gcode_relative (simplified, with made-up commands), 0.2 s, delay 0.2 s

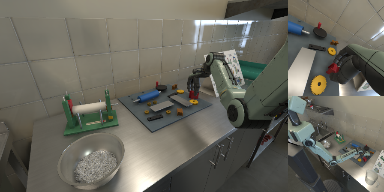R 465 -474 62, 1 0 -100, 74 -67 0, 40, tips 20 27 148, 28 86 150, 5 86 150, -16 87 146. Base. Camera 209 378 448, 55 -71 -45, -79 -61 -2

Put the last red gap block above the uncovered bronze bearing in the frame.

G91 G1 X0.0 Y0.0 Z0.0 A0.0 B0.0 C0.0 S26.4
M100 (thumb) 0.0 1.0 -0.1
M100 (index) 0.0 -1.0 0.0
M100 (middle) 0.0 -1.0 0.0
M100 (ring) 0.0 -2.4 0.0
